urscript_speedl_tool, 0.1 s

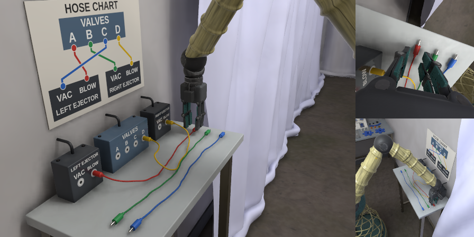R 48 443 1034, -1 100 0, 89 1 -46, 32. Camera 1384, -1 38 92, 100 2 0

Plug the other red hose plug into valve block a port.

speedl(in_tool([0.004, 0.002, 0.066, -0.01, 0.00, 0.04]), a=5)
rq_move(182)
